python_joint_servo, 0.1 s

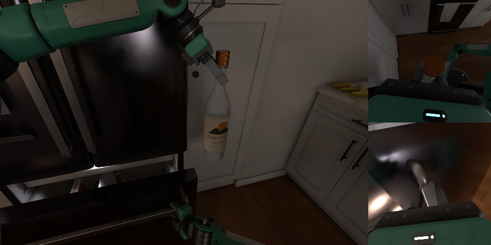R joints 45 12 -90 91 -5 -36 -20, 528 192 648, 54 69 -48, -42 -27 -87, 33. L joints 130 37 -104 92 139 -63 152, 591 61 1211, 13 -63 -76, -98 -20 0, 28. Torso joints 531. Base. Head 17 32. Camera 141 26 1344, 81 25 -53, 29 -96 0
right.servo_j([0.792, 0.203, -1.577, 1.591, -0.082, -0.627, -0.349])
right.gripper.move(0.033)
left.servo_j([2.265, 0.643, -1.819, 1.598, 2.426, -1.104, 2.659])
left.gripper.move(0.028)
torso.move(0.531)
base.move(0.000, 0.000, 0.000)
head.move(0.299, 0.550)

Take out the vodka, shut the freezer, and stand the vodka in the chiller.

right.servo_j([0.846, 0.105, -1.568, 1.409, -0.025, -0.541, -0.361])
right.gripper.move(0.000)
left.servo_j([2.268, 0.646, -1.816, 1.596, 2.428, -1.106, 2.657])
left.gripper.move(0.000)
